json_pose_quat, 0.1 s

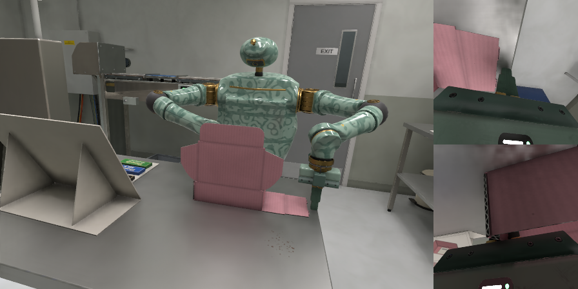R 583 -107 25, 64 1 -77, -2 100 0, 9. L 559 256 12, 5 0 -100, 7 100 1, 0. Base. Camera 1331 143 400, -93 -24 -28, -27 96 4
{"right": {"position": [0.583, -0.107, 0.025], "rotation": [0.339, -0.011, 0.941, 0.004], "gripper": 0.009}, "left": {"position": [0.559, 0.256, 0.012], "rotation": [0.023, 0.033, 0.999, 0.003], "gripper": 0.000}, "base": [0.000, 0.000, 0.000]}

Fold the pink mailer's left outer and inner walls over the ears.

{"right": {"position": [0.584, -0.107, 0.014], "rotation": [0.339, -0.011, 0.941, 0.002], "gripper": 0.007}, "left": {"position": [0.561, 0.242, 0.010], "rotation": [0.023, 0.034, 0.999, 0.001]}}
